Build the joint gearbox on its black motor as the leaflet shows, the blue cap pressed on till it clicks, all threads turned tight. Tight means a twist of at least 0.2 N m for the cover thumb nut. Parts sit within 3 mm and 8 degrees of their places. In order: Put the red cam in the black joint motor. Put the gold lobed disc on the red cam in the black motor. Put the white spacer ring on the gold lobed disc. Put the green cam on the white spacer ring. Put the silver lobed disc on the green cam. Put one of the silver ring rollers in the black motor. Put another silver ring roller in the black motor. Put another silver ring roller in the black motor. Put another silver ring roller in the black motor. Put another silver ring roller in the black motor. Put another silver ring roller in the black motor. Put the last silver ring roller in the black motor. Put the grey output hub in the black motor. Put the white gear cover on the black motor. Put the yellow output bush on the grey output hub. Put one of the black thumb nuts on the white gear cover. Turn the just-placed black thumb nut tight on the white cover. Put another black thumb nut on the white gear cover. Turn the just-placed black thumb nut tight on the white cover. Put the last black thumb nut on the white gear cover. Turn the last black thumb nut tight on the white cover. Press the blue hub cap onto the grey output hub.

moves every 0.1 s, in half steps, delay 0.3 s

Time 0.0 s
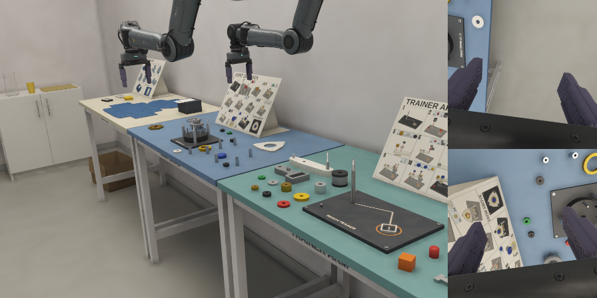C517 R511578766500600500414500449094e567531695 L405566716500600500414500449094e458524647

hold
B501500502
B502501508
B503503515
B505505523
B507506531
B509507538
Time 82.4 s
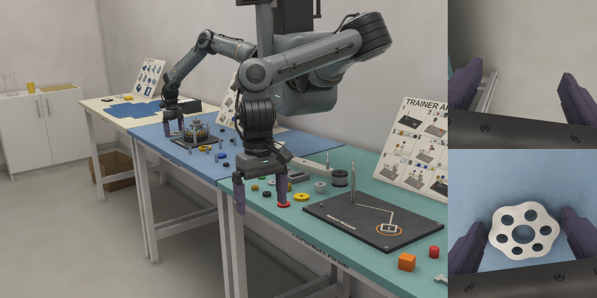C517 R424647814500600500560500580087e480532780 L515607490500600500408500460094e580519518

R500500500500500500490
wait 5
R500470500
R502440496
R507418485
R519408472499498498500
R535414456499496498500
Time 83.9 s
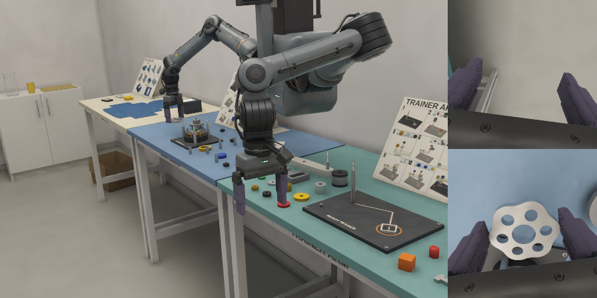C517 R428626807499600500559500581085e490516780 L515607490500600500408500460094e580519518

R565486418499494498500
R556502427499494498500
R544514440499496498500
R530526459499496498500
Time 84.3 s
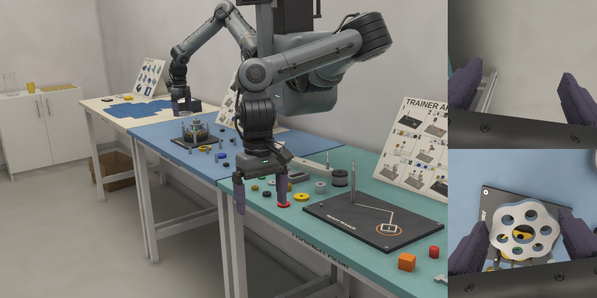C517 R441617791499600500555500583085e503502779 L515607490500600500408500460094e580519518

R517530476
R509518489
R502504496
hold
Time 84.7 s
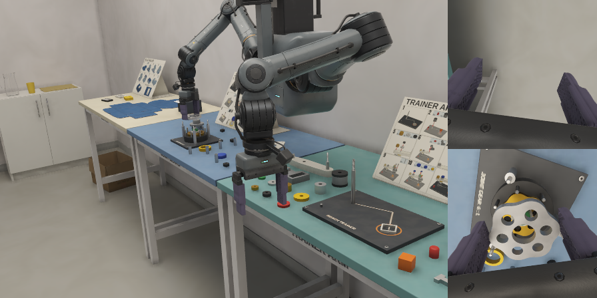C517 R451619778500600500552500585085e509500779 L515607490500600500408500460094e580519518

R500500500
R500502500
R500516500
R498528501
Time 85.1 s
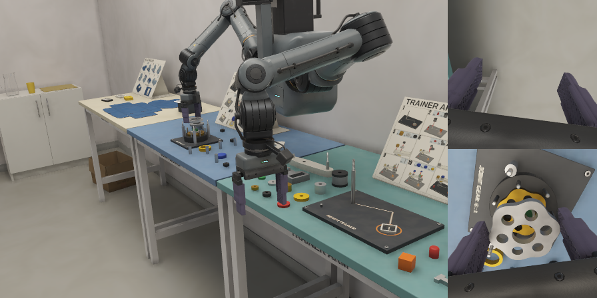C517 R452622776500600500552500585085e508501780 L515607490500600500408500460094e580519518

R500534500
R500530500501500502500
R500518500
hold
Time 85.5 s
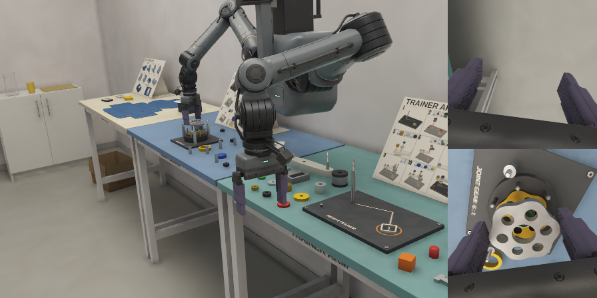C517 R452625777500600499552500585085e507503781 L515607490500600500408500460094e580519518

hold
hold
R501500502
R500502500504500502500
R501506497513500508500
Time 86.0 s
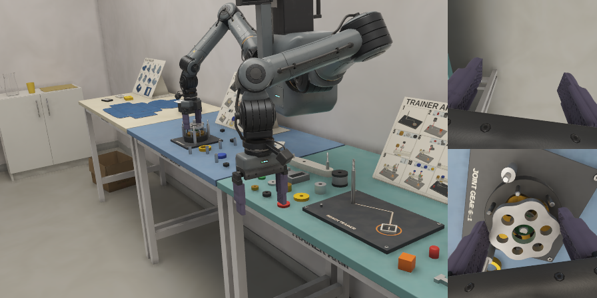C517 R452630777500600500552500585085e506506783 L515607490500600500408500460094e580519518

R503508498513500508500
R503506498
R498504501
R498502504
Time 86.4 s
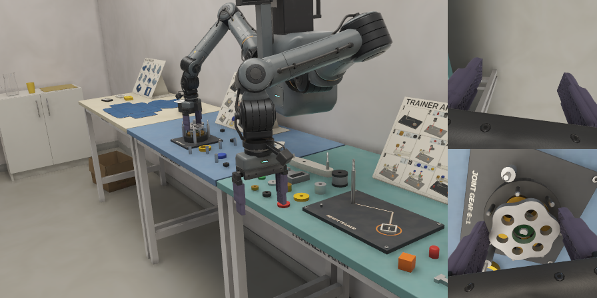C517 R452631776496600506552497585085e505506782 L515607490500600500408500460094e580519518

R498500504
R498500504
hold
R499502503496500498500
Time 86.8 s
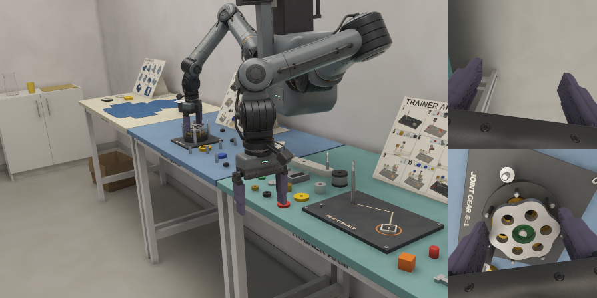C517 R452631777496600507552496585085e505506783 L515607490500600500408500460094e580519518

R498504501492500496500
R498504501491500494500
R500502500492500496500
hold
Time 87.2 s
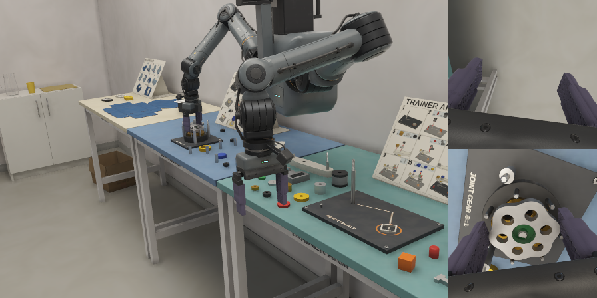C517 R452632777496600505552498585085e505507783 L515607490500600500408500460094e580519518

hold
R500504500502500499500
R500508500
R500508500
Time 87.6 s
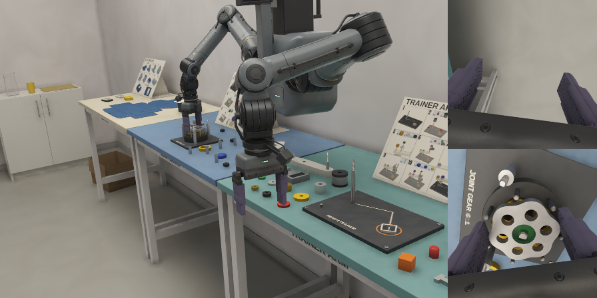C517 R452632777499600500552501585085e505508784 L515607490500600500408500460094e580519518

R500506500
hold
hold
hold
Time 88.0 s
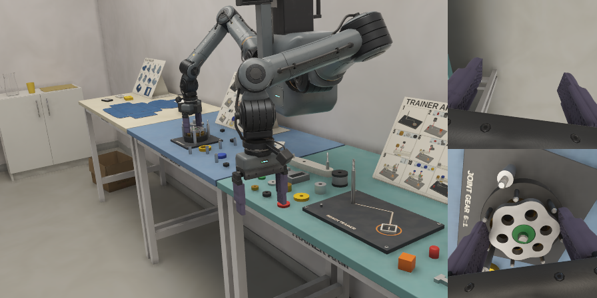C517 R452634777500600500552500585085e504509784 L515607490500600500408500460094e580519518

R502500499
hold
hold
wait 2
R500500500500500500510
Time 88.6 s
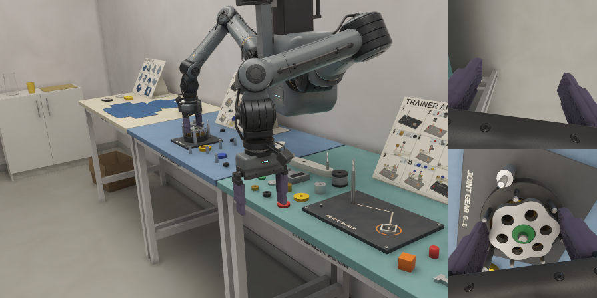C517 R452634777500600500552500585085e504509784 L515607490500600500408500460094e580519518

R500500500500500500507
hold
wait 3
R500486500
R500458500
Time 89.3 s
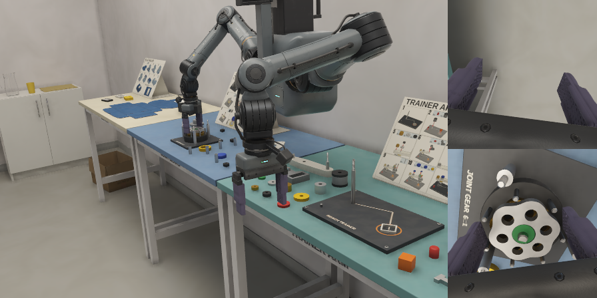C517 R452634777500600500552500585092e504509784 L515607490500600500408500460094e580519518

R496438488500500500460e517454479
R491432470500500500460
R489442442499500498460
R490462415499500498467
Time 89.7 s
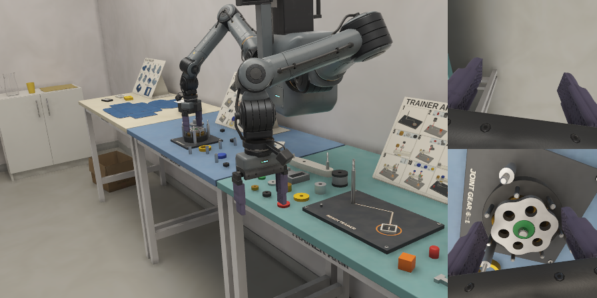C517 R452630777500600500552500585092e506506783 L515607490500600500408500460094e580519518

R490484398
R494502392e460504484
R497514395
R504526397
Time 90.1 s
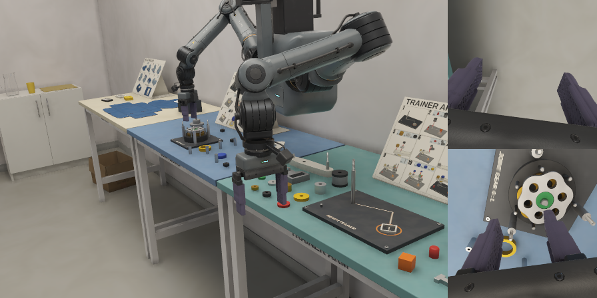C517 R450618767500600500552500585052e507499778 L515607490500600500408500460094e580518518

R508538407
R509550418
R509552440
R505548465
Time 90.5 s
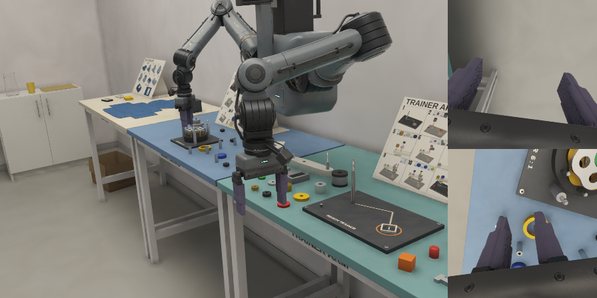C517 R449619744500600500552500585030e496502775 L515607490500600500408500460094e580518518

R501534484
R502516496
hold
hold
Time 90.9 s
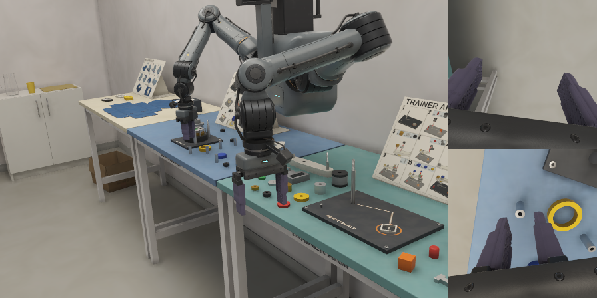C517 R451630728500600500552499585030e482508769 L515607490500600500408500460094e580518518

hold
R498514501
R497530502e480514492
R498534501e478516489
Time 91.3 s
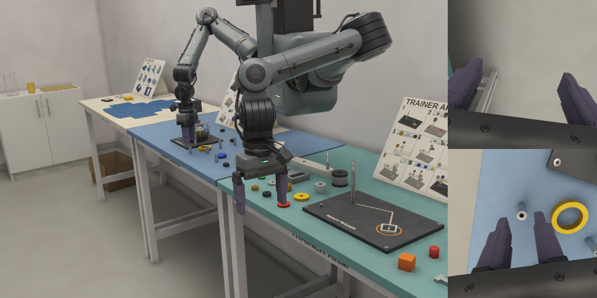C517 R452633727500600500552500585030e481509769 L515607490500600500408500460094e580518518

R499528498
R500518500
hold
hold
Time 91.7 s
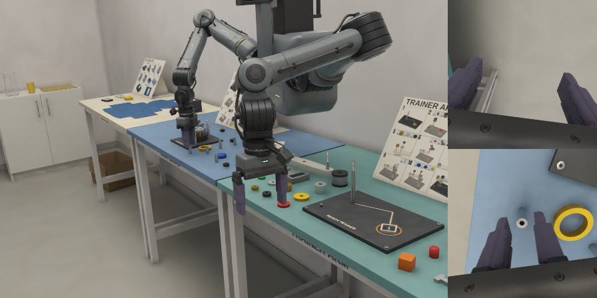C517 R451638727500600500552500585030e477512768 L515607490500600500408500460094e580518518

R500498500500500500470
hold
R500500500
hold
hold
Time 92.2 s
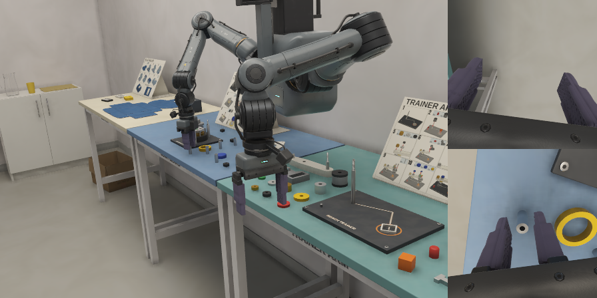C517 R451640727500600500552500585030e476513767 L515607490500600500408500460094e580518518

hold
hold
hold
hold
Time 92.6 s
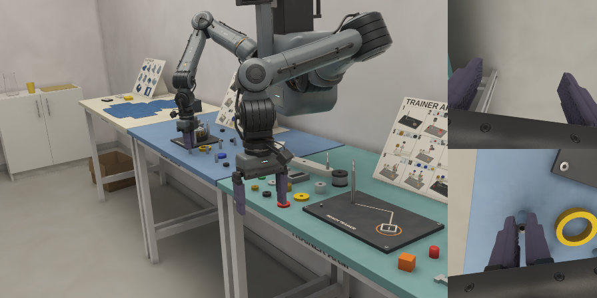C517 R451641727500600500552500585013e476513767 L515607490500600500408500460094e580518518

hold
R500472500
R499446506
R494434531
R491434557
R489440576e573470532
R490448587e570470524
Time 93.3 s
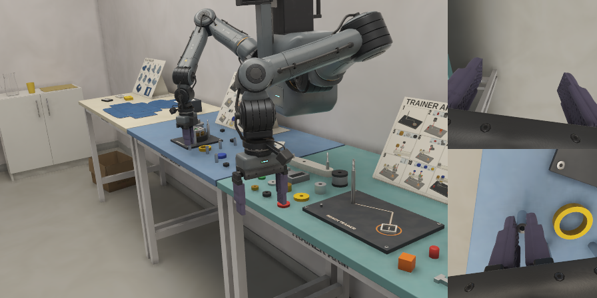C517 R451634727500600500552500585013e480509769 L515607490500600500408500460094e580518518

R493458595e564474519
R498470596e555480513
R502486587e538488510
R502504569
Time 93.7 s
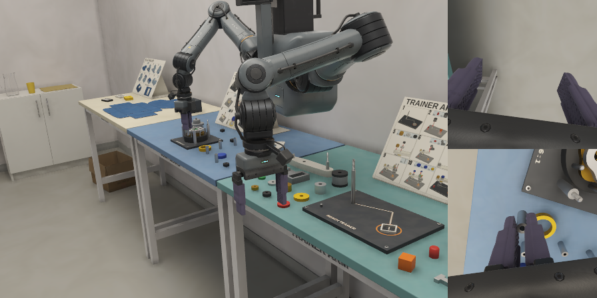C517 R449621743500600499552500585013e496503776 L515607490500600500408500460094e580518518

R501522543
R502532520
R503522508
R501508502
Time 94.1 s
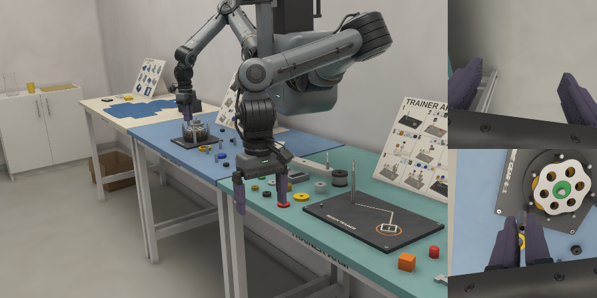C517 R449617760500600500552500585013e505500779 L515607490500600500408500460094e580518518

hold
hold
R501502497
R504506495
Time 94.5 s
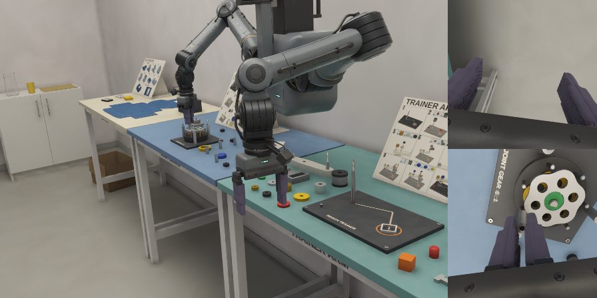C517 R449622765500600500552500585013e504503780 L515607490500600500408500460094e580518518

R505510494
R504510495
R502510499
R500510500
hold
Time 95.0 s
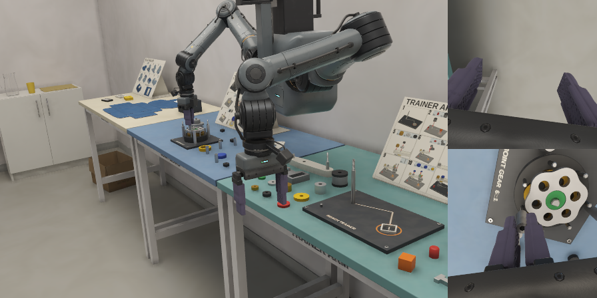C517 R450624764500600500552500585013e504504780 L515607490500600500408500460094e580518518

hold
hold
R500508500
R500516500
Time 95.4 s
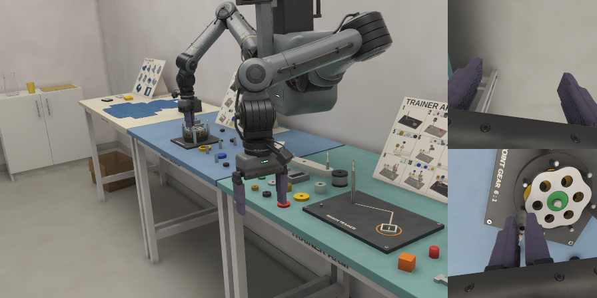C517 R450625764500600500552500585013e503505781 L515607490500600500408500460094e580518518

R500518500
R500518500
R500516500
R500514500
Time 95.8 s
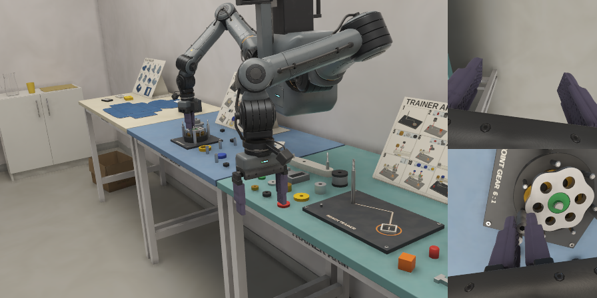C517 R450628764500600500552500585013e502506781 L515607490500600500408500460094e580518518

R500510500
R500506500
hold
hold
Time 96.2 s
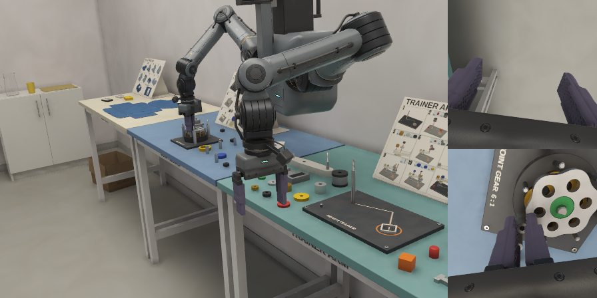C517 R450631764500600500552500585013e501509782 L515607490500600500408500460094e580518518

R500502500500500500510
hold
hold
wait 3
R500486500
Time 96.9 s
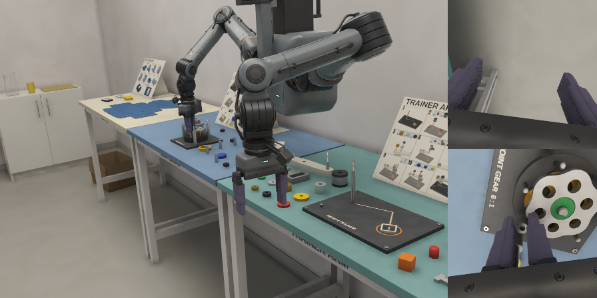C517 R450632764500600500552500585023e500509783 L515607490500600500408500460094e580518518

R500464500
R500446500
R500436500
R500448500e525464483
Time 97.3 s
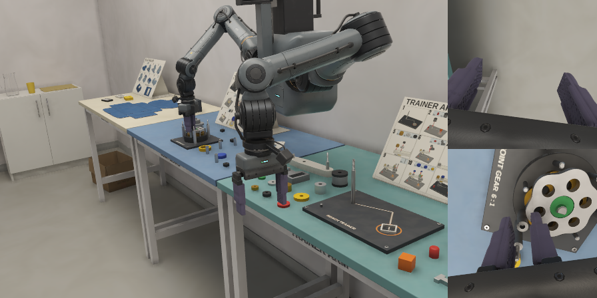C517 R450629764500600500552500585023e501509782 L515607490500600500408500460094e580518518

R500476500500500500500e512480489
hold
hold
hold
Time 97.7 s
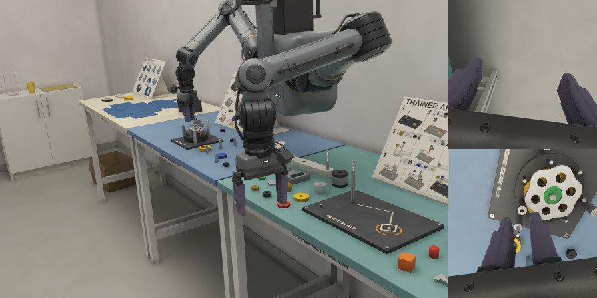C517 R450618764500600500552500585023e506500779 L515607490500600500408500460094e580518518

hold
L500496500
Re495496503 L500490500e500488500
Re490492507 L500482500e500482500
R500502500e487492506 L500480500e500478500
Re487492506 L500476500e500476500
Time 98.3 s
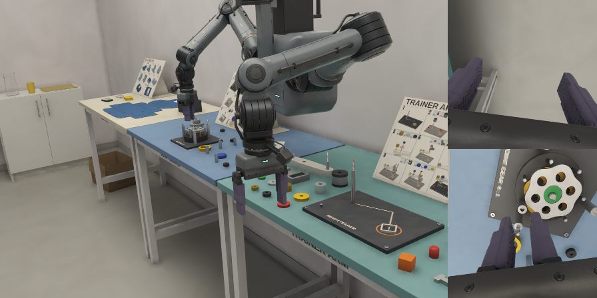C517 R450618764500600500552500585023e507500779 L515607490500600500408500460094e580518518

Re486490507 L500472500e500472500
Re484488509 L500468500e500468500
Re482490510 L500464500e500464500
Re482490510 L500462500e500462500
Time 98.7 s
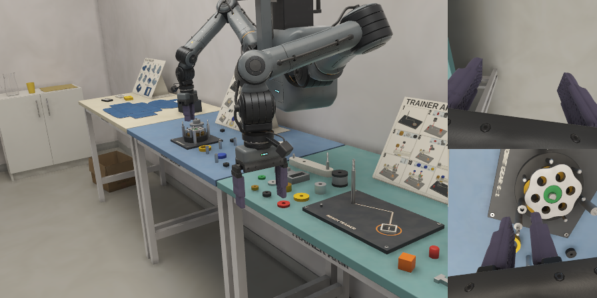C517 R450618764500600500552500585023e504498780 L515602490500600500408500460094e580513518

R500502500e482490510 L500460500e500460500
Re485490510 L500458500e500460500
Re485492510 L500458500e500460500
Re487492509 L500458500e500458500
